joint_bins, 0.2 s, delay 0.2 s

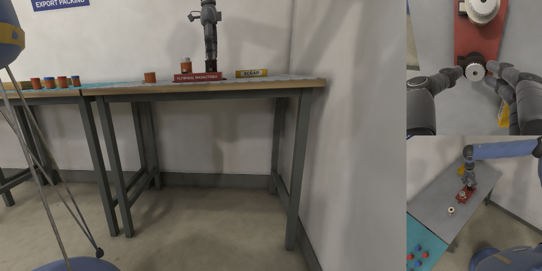R joints 104 19 -104 94 -80 12 127, 792 -3 909, 1 0 -100, 80 60 0, 40, tips 0 -32 176, 15 31 178, -15 31 178. Torso joints 605. Base. Camera 107 -602 845, 68 66 -31, 69 -73 -5

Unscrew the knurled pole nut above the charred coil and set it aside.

131 127 123 129 132 131 128 51 128 132 128 128 124 128 128 123 128 127 128 128 128
